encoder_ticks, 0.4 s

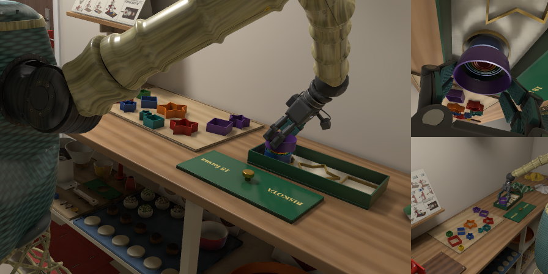R joints 162 50 -14 104 -13 -53 78, 621 -521 83, 9 52 -85, -98 18 0, 87. Torso joints 565. Base. Camera -545 -835 533, 84 40 -37, 46 -88 9
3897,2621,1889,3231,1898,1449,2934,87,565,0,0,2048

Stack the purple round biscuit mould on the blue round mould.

3860,2642,1900,3232,1883,1479,2927,85,566,0,0,2048
